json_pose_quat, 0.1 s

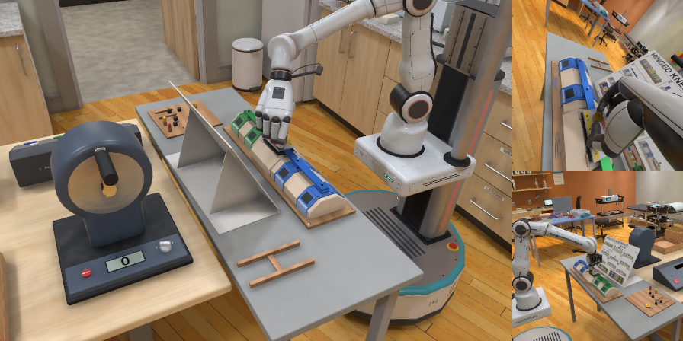R 553 0 92, 0 3 -100, 57 82 3, 14, tips 24 41 154, 26 90 156, 9 62 100, -14 58 89, -31 57 79. Base. Camera 1107 1013 825, -34 -73 -59, -91 41 2
{"arm": {"position": [0.553, 0.000, 0.092], "rotation": [0.004, -0.301, -0.953, -0.016], "gripper": 0.014, "thumb": [0.024, 0.041, 0.154], "index": [0.026, 0.090, 0.156], "middle": [0.009, 0.062, 0.100], "ring": [-0.014, 0.058, 0.089], "little": [-0.031, 0.057, 0.079]}, "base": [0.000, 0.000, 0.000]}

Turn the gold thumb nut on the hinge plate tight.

{"arm": {"thumb": [0.014, 0.041, 0.154], "index": [0.035, 0.088, 0.156], "little": [-0.030, 0.057, 0.079]}}
